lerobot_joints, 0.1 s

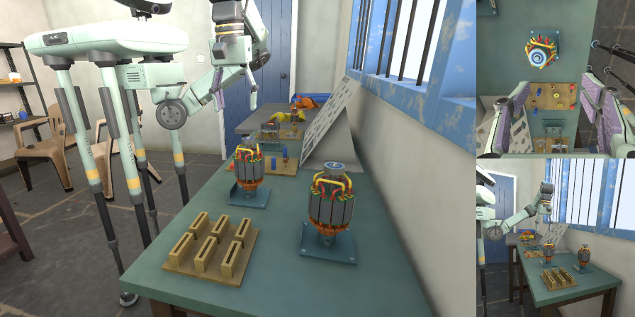R joints -32 119 63 103 54 112 0, 568 -172 250, -1 10 -99, -99 -12 0, 75. Torso joints 585. Base. Camera 822 -716 341, -40 84 -37, 91 41 -5
{"j1.pos": -32.2, "j2.pos": 119.5, "j3.pos": 63.0, "j4.pos": 102.7, "j5.pos": 54.0, "j6.pos": 112.1, "j7.pos": 0.1, "grip.pos": 62, "t1.pos": 584.8, "forward.pos": 0.0, "left.pos": 0.0, "turn_left.pos": 0.0}

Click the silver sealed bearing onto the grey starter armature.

{"done": true}
